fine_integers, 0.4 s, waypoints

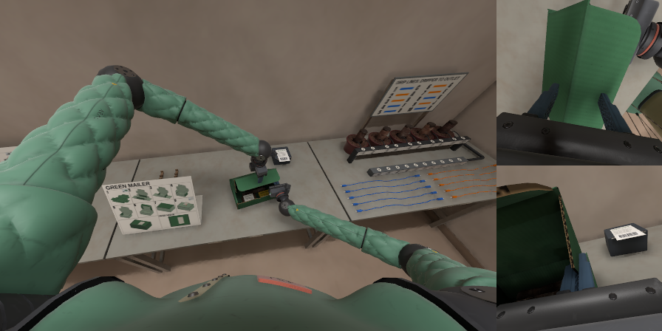R 726 -150 119, 96 26 -4, 26 -96 -4, 2. L 663 -48 226, 10 3 -99, -95 -31 -11, 66. Base. Head 0 50. Camera 141 -3 937, 64 0 -77, 0 -100 0
72605,-14980,11877,-21051,-2335,-20200,207,66251,-4826,22593,-24693,17954,-933,6622,0,0,0,36,8713

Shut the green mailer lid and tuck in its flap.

72685,-14960,11922,-21083,-2303,-20224,83,68028,-4120,19437,-24513,17871,-1106,4121,-7,3,5,51,8706
